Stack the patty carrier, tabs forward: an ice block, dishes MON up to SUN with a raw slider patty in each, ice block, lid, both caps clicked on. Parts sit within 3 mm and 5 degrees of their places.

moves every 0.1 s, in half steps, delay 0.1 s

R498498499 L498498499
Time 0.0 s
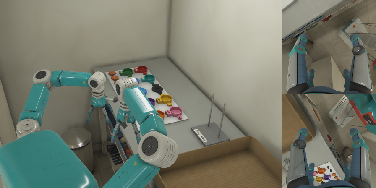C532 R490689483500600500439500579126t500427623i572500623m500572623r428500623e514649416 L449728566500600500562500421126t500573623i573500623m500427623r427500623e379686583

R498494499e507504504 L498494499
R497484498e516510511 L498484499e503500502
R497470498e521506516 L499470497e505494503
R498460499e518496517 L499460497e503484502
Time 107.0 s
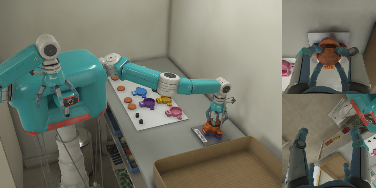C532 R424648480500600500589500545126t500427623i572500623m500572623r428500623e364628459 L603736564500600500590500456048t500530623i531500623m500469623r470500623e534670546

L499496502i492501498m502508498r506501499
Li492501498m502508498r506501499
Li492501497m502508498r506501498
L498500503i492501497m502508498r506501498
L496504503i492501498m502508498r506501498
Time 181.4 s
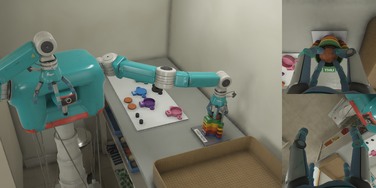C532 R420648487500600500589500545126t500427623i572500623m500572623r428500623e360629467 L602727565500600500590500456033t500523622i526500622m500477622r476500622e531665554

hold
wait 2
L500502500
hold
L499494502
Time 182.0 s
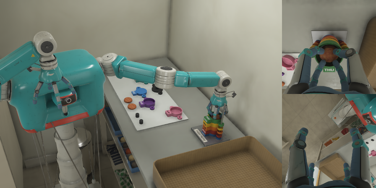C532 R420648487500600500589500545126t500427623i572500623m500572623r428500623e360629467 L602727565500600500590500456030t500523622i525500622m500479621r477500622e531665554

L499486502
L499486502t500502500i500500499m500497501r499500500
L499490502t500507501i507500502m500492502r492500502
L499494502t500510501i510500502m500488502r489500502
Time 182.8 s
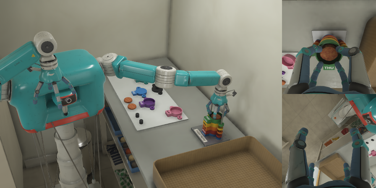C532 R420648487500600500589500545126t500427623i572500623m500572623r428500623e360629467 L602725565500600500590500457051t500533623i533500623m500468623r467500623e531664554

Lm500499500
L499492502
L499470502
L499442502
L497414501e497450505
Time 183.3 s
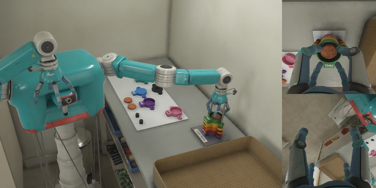C532 R420648487500600500589500545126t500427623i572500623m500572623r428500623e360629467 L602721565500600500590500456052t500533623i533500623m500467623r467500623e531663554

L497396501e499442511
L498386503e497442517
L494392510t500504500i504500500m500496500r496500500e497446517
L475422541t500513500i513500500m500487500r487500500e485452498
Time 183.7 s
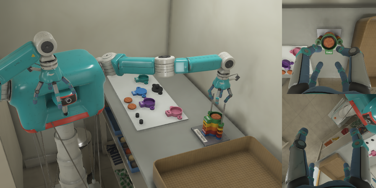C532 R420648487500600501589500545126t500427623i572500623m500572623r428500623e360629467 L602697566500600500590500456053t500533623i533500623m500467623r467500623e530648557

L456456571t500516500i516500500m500484500r484500500e473456483
L442480587m500487500r487500500e473466478
L440492595502498501500e479476484
L439502597e486480492
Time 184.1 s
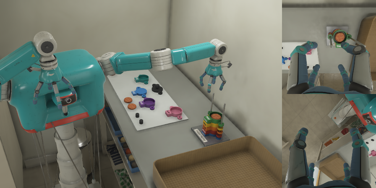C532 R420648487500600501589500545126t500427623i572500623m500572623r428500623e360629467 L591691583500600500590500457084t500549623i548500623m500452623r452500623e524641553

L439508597500500500500e491482500
L440512595500500500500e498486508
L441518593e506488517
L443524594e511492522
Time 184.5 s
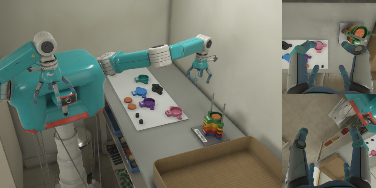C532 R420648487500600501589500545126t500427623i572500623m500572623r428500623e360629467 L579694601500600500590500457085t500549623i549500623m500451623r451500623e523638554

L444528592e515496527
L442532591500498500500e518498533
L443536590e522500539
L443536590e525502546
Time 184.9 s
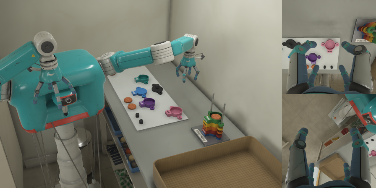C532 R420648487500600501589500545126t500427623i572500623m500572623r428500623e360629467 L565702623500600500591500458085t500549623i549500623m500451623r451500623e528636562

L445536591e525502553
L444536592e525500562
L443536590
L443534590
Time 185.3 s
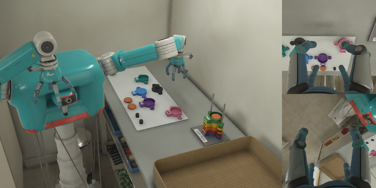C532 R420648487500600500589500545126t500427623i572500623m500572623r428500623e360629467 L553710642500600500591500458085t500549623i549500623m500451623r451500623e533636576

L443534590500498500500
L443534590
L445536591
L445536591
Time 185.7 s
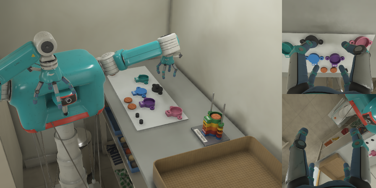C532 R420648487500600501589500545126t500427623i572500623m500572623r428500623e360629467 L541719662500600499591500459085t500549623i549500623m500451623r451500623e537639595

L443534590
L443534590503498499500
L445536591
L443536590
